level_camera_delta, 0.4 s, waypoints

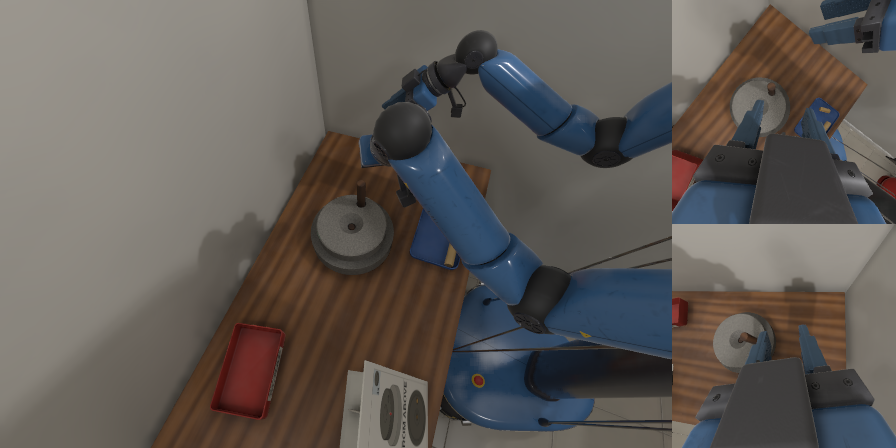R 87 539 612, -70 71 11, 16 0 99, 42. L 55 493 432, -5 84 54, 100 0 9, 56. Base. Camera 861, -7 87 49, 100 8 0

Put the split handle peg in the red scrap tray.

R500598500 L500599499 B500501500
